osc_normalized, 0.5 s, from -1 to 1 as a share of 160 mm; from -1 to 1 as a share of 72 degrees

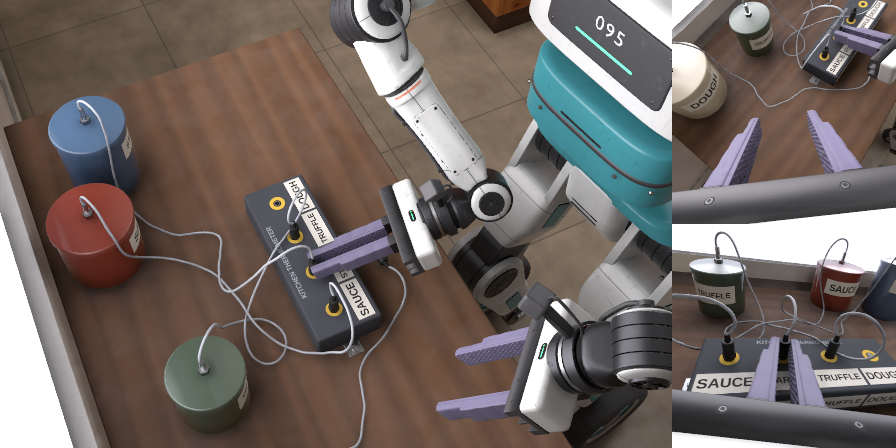R 527 -84 65, 88 -32 -34, -34 -94 0, 13. L 523 213 205, 33 -48 -81, -82 -57 0, 60. Camera 849 465 1110, -30 -47 -83, -83 55 -1

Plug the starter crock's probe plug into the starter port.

[0.001, 0.000, 0.000, 0.000, 0.000, 0.000, 0.61, 0.001, 0.000, 0.000, 0.000, 0.000, 0.000, 0.06]
